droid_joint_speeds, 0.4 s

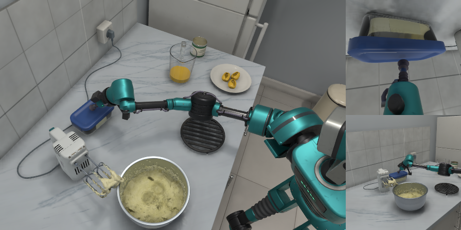R joints 98 49 -53 52 44 -63 28, 642 -565 82, 58 -37 -73, 48 87 -6, 40. Torso joints 399. Camera 676 140 892, -30 -56 -77, -93 36 10

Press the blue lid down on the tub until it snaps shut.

[0.00, -0.10, -0.03, -0.23, 0.01, 0.15, -0.07, 0.00, 0.000]
